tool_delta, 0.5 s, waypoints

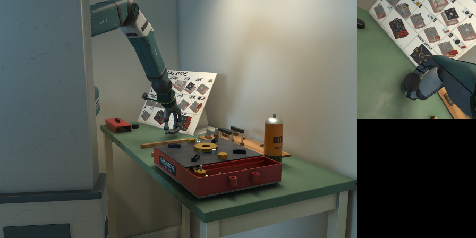R -34 349 1547, -9 99 6, 55 0 83, 49, tips 16 14 124, 21 78 125, 4 78 125. Base. Camera 383, 0 19 98, 100 1 0

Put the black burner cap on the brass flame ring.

R500495442500500501485t501513498i499491499m500494499 B500500500
